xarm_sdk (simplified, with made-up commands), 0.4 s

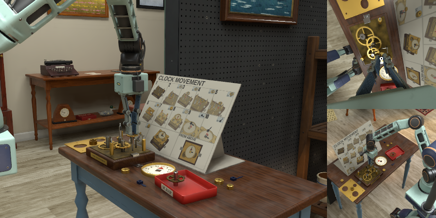R 507 142 111, 1 1 -100, 100 8 1, 11. Base. Camera -32 -847 395, 55 81 -19, 83 -56 1
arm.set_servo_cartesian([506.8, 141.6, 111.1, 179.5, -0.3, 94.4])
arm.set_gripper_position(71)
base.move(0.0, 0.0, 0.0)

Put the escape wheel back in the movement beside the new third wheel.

arm.set_servo_cartesian([507.1, 141.6, 101.4, 179.4, -0.3, 94.5])
arm.set_gripper_position(50)
base.move(-0.1, -0.1, 0.0)
